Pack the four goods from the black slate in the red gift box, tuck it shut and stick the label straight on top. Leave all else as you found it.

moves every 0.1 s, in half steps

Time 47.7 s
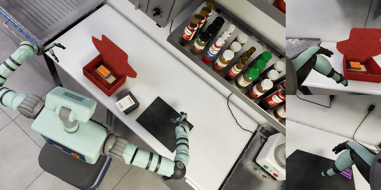C565 R624867364472587542579496561068t513499605i518579606m503580605e594795272 L430826444569571482475500403081t513510603i518411604m503410605e348821376

R588522452496506495500
R581530456496504495500
R567534459496504495500
R550532466
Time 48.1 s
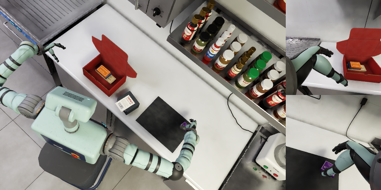C565 R641874355476588541581495558068t513499605i518579606m503580605e593803271 L430826444569571482475500403081t513510603i518411604m503410605e348821376

R535526476497502497500
R520518486
hold
hold
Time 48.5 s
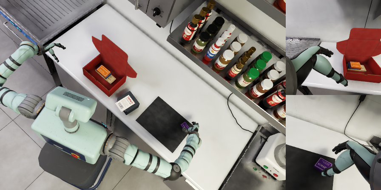C565 R645877352477589540582495558068t513499605i518579606m503580605e592810271 L430826444569571482475500403081t513510603i518411604m503410605e349821376

hold
hold
hold
hold
R497496500
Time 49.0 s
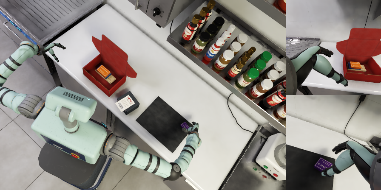C565 R645877352477589540582495558068t513499605i518579606m503580605e592810271 L430826444569571482475500403081t513510603i518411604m503410605e348821376

hold
R497496500
hold
hold
R498514504t500502500i500498500m500497500
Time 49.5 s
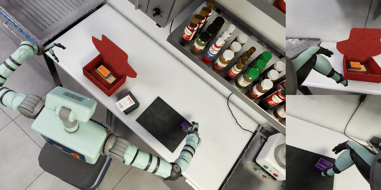C565 R645877353477589540582495558068t513499605i518579606m503580605e592810271 L430826444569571482475500403081t513510603i518411604m503410605e348821376

R498532510t500504500i500496500m500496500
R497540513
R499540511t500504500i500498500
R498536507t500501500
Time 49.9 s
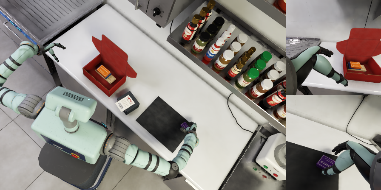C565 R645886355477589540581495558060t513503605i518576606m503576605e591818275 L430826444569571482475500403081t513510603i518411604m503410605e348821376

R497530503t500504500i500498500m500498500
R497522503t500500499i500499500m500500501
R497514500t500499500m500501500
R499506498t500498500i500501500m500501500
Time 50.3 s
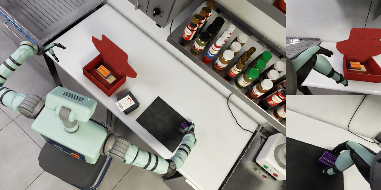C565 R644892356477589540581495558058t513504604i517575606m503576606e590823277 L430826444569571482475500403081t513510603i518411604m503410605e348821376

R499500498
hold
hold
Rt500502500i500498500m500497500
Rt500508500i500493500m500492500
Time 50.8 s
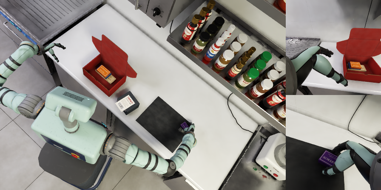C565 R644892356477589540582495558058t513504605i517575606m503575605e590823278 L430826444569571482475500403081t513510603i518411604m503410605e348821376

Rt500512500i500489500m500488500
Rt500511500i500489500m500488500
Rt500511500i500489500m500490500
Rt500499500i500499500m500500499
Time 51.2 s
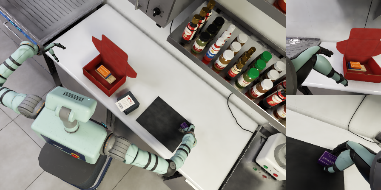C565 R644892356477589540582495558040t513511605i518564606m503564606e590823278 L430826444569571482475500403081t513510603i518411604m503410605e348821376

Rt500506499i500497499m500499499
Rt501513498i500494499m500498499
Rt501517497i500491498m500495499
hold
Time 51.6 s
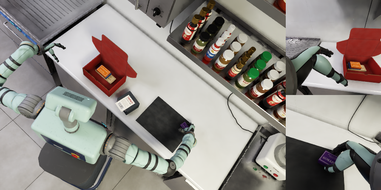C565 R644892356477589540582495558039t513513604i518565605m503565605e590823278 L430826444569571482475500403081t513510603i518411604m503410605e348821376

Rt501517497i500488498m500492499
hold
R499494498
R496478501m500493498
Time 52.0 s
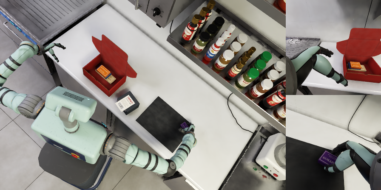C565 R644892356477589540582495558038t513513604i518564605m503564606e590823277 L430826444569571482475500403081t513510603i518411604m503410605e348821376

R491458502
R488438505
R481422508
R463416518e518394493
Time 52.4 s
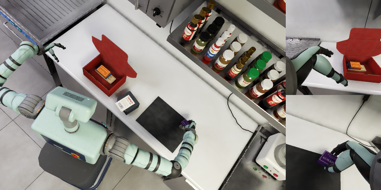C565 R641878358478589540582495557038t513513605i518564605m503564605e593810274 L430826444568571482475500403081t513510603i518411604m503410605e349821376

R445418528
R426438536500496503500
R409460545500494503500
R403476550
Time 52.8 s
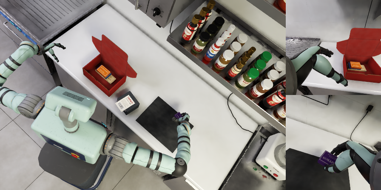C565 R624867367476589538580496559038t513513605i518564605m503564605e595793275 L430826444569571482475500403081t513510603i518411604m503410605e348821376

R405484548502496499500
R406486547503494500500
R405486548
R406488550500496500500
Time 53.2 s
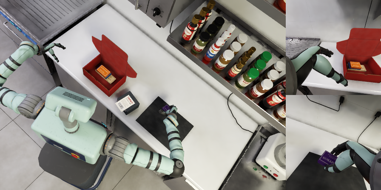C565 R603864378476589539579495562038t513513605i518564605m503564605e595802275 L430826444568571482475500403081t513510603i518411604m503410605e348821376

R408488549500494500500
R405488548501494502500
R405488548501494502500
R406488547
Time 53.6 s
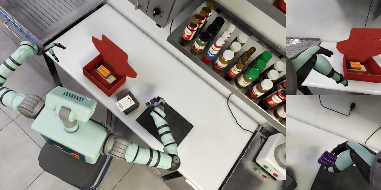C565 R582862389474589538576495565038t513513605i518564605m503564605e594815284 L430826444568571482475500403081t513510603i518411604m503410605e348821376

R406490547500496500500
R406490547500494500500
R406488547
R406488547501496502500e474546582
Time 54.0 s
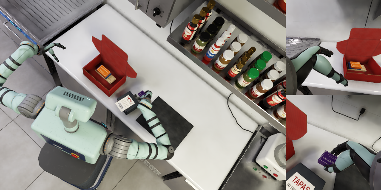C565 R561861400473589537574495567038t513513605i518564605m503564605e590829299 L430826444568571482475500403081t513510603i518411604m503410605e348821376

R405488548501494502500e470540588
R406488547500494500500e462538589
R408488549500496500500e454534588
R409492550500496500500e447528586
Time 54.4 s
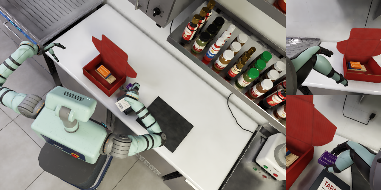C565 R540859412471589536572495570038t513513605i518564605m503564605e582837319 L430826444568571482475500403081t513510603i518411604m503410605e348821376

R410496552500494500500e443522584
R413498555e439516580
R415500558501496502500e436510577
R417504559503494500500e435504572
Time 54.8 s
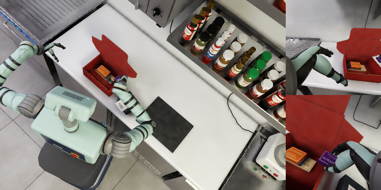C565 R520859425470589534569495572038t513513605i518564605m503564605e569841338 L430826444569571482475500403081t513510603i518411604m503410605e348821376

R418510561e434498568
R421510564501496502500e432490565
R425510563501496502500e432484559
R434510555501496502500e437482550
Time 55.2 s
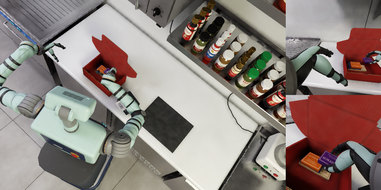C565 R503862440469589533567495574038t513513605i518564605m503564605e553839352 L430826444569571482475500403081t513510603i518411604m503410605e348821376

R443508548501496502500e445482541
R457504536e456484532
R472502523503498500500e468488521
R488500510e483492511
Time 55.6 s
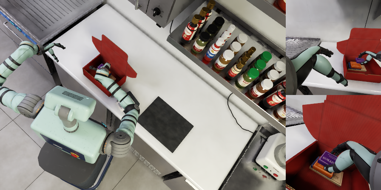C565 R493864447469589533565495576038t513513605i518564605m503564605e543836360 L430826444569570482475500403081t513510603i518411604m503410605e348821376

hold
hold
hold
hold
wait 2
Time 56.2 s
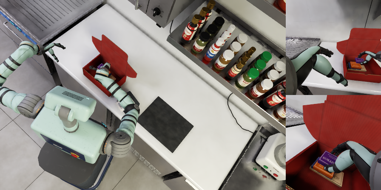C565 R493864448468589533565495576038t513513605i518564605m503564605e543835360 L430826444569570482475500403081t513510603i518411604m503410605e348821376

R503498497
hold
hold
R502496496
hold
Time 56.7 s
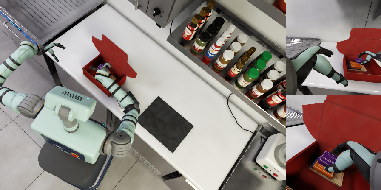C565 R494864447468589533565495576038t513513605i518564605m503564605e543835360 L430826444569570482475500403081t513510603i518411604m503410605e348821376

R500506503
R500522513
R500534516
R499538514500500500500
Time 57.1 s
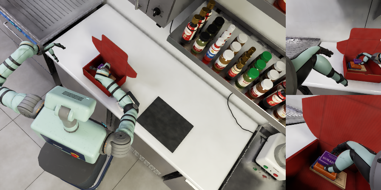C565 R493871451468589533565495576038t513513605i518564605m503564605e541835360 L430826444569571482475500403081t513510603i518411604m503410605e348821376

R499536508
R501530502
R500524497
R502518496
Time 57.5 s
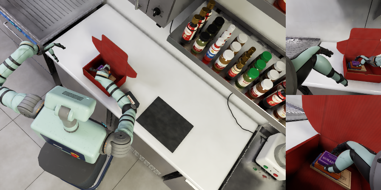C565 R493877452468589533565495576038t513513605i518564605m503564605e539837360 L430826444569570482475500403081t513510603i518411604m503410605e348821376

R503510497
hold
R500498497
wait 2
Rt500509499i499494499m501497499
Rt501500500i500499500m500499500
Rt500499500i500501500m500501500
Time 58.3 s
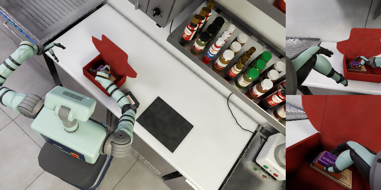C565 R493879452468589533565495576040t513511605i518564605m504564605e538837360 L430826444569570482475500403081t513510603i518411604m503410605e348821376

Rt500499500i500502500m500502500
Rt500499500i500503500m500503500
Rt500498500i500503500m500503500
Rt500493500i500508500m500508500
Rt500488500i500512500m500513500
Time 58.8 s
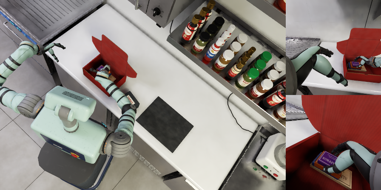C565 R493879452468589533565495576048t513508605i518569605m503569606e538837360 L430826444569570482475500403081t513510603i518411604m503410605e348821376

Rt500490500
Rt500494500
hold
Ri500501500
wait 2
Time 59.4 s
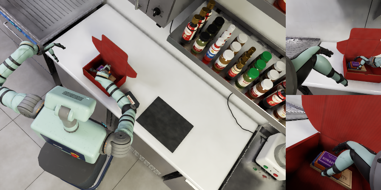C565 R493879452468589533565495576068t513498605i518580605m503580605e538837360 L430826444569570482475500403081t513510603i518411604m503410605e348821376

R502488496
R502470496e509490505
R506454485504502505500e523496499
R513442466507504512500e539512481
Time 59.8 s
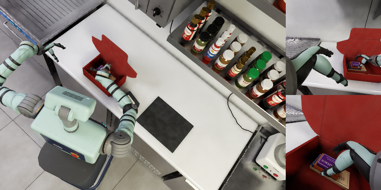C565 R494873450467588534566495575068t513498605i518580605m503580605e541837360 L430826444569570482475500403081t513510603i518411604m503410605e348821376

R522434448511504517500e549522465
R525428437514506520500e552526456
R524428435514506522500e545524454
R522432440512506521500e536522459
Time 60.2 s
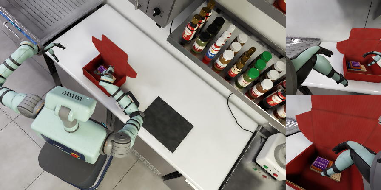C565 R498858438457579544569498572068t513498605i518580605m503580605e552842350 L430826444569570482475500403081t513510603i518411604m503410605e348821376

R519442451511506517500
R515456462509504514500
R509468474505502509500
R504486486
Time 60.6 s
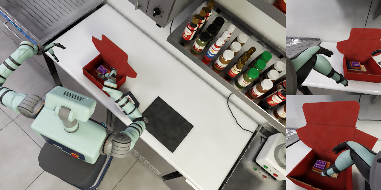C565 R501848430451571550572500570068t513498605i518580605m503580605e557845344 L430826444569570482475500403081t513510603i518411604m503410605e348821376

hold
hold
hold
B498506496
B495517489
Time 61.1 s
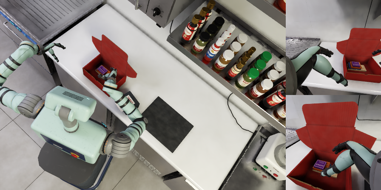C565 R502848430451571551572501569068t513498605i518580605m503580605e556845343 L430826444568571482474500403081t513510603i518411604m503410605e348821377

B492529481
B490540474
B488549469
B486556465
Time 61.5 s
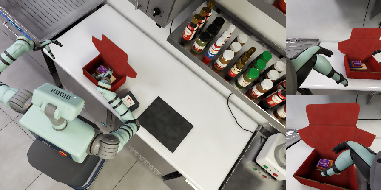C565 R493848430455571554577501564068t513498605i518580605m503580605e540845340 L422826449567571477467500406081t513510603i518411604m503410605e335821389

B485560462
B485560461
B485558462
B486555464
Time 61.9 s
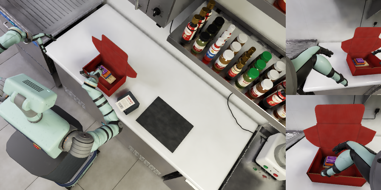C565 R478848432462571559584500554068t513498605i518580605m503580605e516845336 L411826460564570469456500410081t513510603i518411604m503410605e318821409

R505496496 B488549469
B490540475
B492529481
B495518488
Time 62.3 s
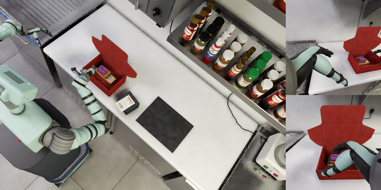C565 R469848434467571562588500547068t513498605i518580605m503580605e500845335 L404826468561570464449500414081t513510603i518411604m503410605e308820425

hold
hold
hold
hold
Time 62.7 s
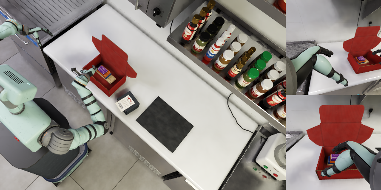C565 R470848433467571562589501546068t513498605i518580605m503580605e498845335 L405826467560571463448500415081t513510603i518411604m503410605e307820426

hold
hold
hold
hold
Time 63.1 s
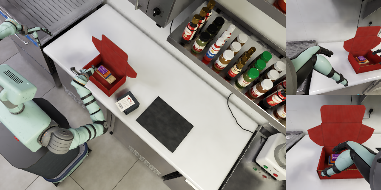C565 R468848434467571562589500547068t513498605i518580605m503580605e498845336 L404826468561570463448500414081t513510603i518411604m503410605e307821426

hold
hold
R504494499504500502500t500495500i500505500m500505500 L518492493
R508492501508498504500t500491499i500509499m500510500 L539486491500502500500
